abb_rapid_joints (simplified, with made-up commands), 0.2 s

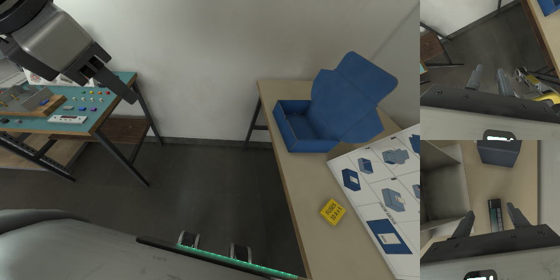R joints 74 101 -95 62 126 -62 -67, 293 -691 921, 40 12 -91, 29 -96 0, 72. L joints 93 65 -45 140 108 -107 46, 299 210 1153, 39 -13 -91, -50 -86 -9, 33. Torso joints 425. Base. Head 12 52. Camera 114 15 1292, 61 13 -78, 20 -98 0
T_ROB_R: MoveAbsJ [74.1,100.8,-94.6,61.6,125.9,-62.2,-66.8], v10, fine, tool0;
T_ROB_R: g_MoveTo 71.8;
T_ROB_L: MoveAbsJ [93.4,64.6,-45.0,140.3,108.2,-106.6,46.4], v10, fine, tool0;
T_ROB_L: g_MoveTo 32.7;
Set_torso [425.2];
Set_base [0.0,0.0,0.0];
Set_head [11.8,51.6];

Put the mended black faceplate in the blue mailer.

T_ROB_R: MoveAbsJ [72.9,101.9,-103.6,60.8,134.2,-55.7,-71.9], v300, fine, tool0;
Set_head [11.8,51.5];
